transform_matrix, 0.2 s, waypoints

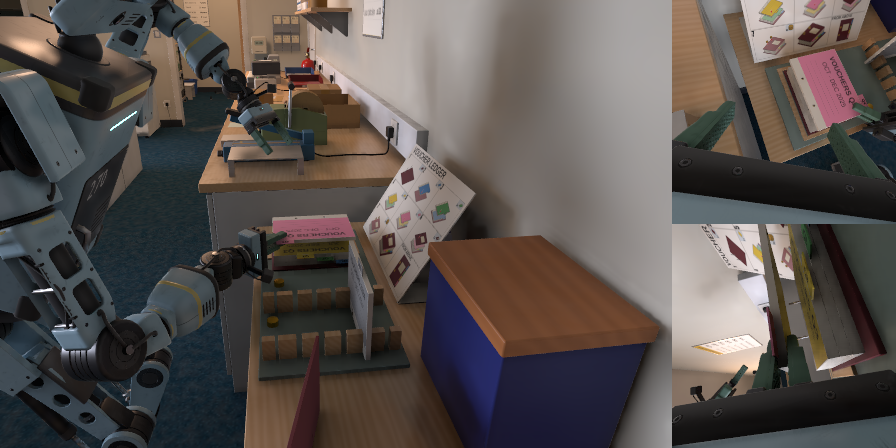R 452 133 83, 71 70 0, 0 0 -100, 10. L 458 373 265, 56 -32 -76, -50 -86 0, 110. Base. Camera 445 -911 591, 13 90 -41, 99 -14 1
right matrix: 0.705 -0.003 0.709 0.452 -0.709 0.004 0.705 0.133 -0.004 -1.000 0.001 0.083; gripper: 0.010
left matrix: 0.659 -0.504 0.558 0.458 -0.386 -0.864 -0.325 0.373 0.646 -0.001 -0.764 0.265; gripper: 0.110
base: 0.000 0.000 0.000

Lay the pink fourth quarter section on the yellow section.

right matrix: 0.705 0.007 0.709 0.452 -0.709 0.009 0.705 0.132 -0.002 -1.000 0.011 0.080; gripper: 0.000
left matrix: 0.659 -0.504 0.558 0.457 -0.386 -0.864 -0.325 0.373 0.645 -0.001 -0.764 0.265
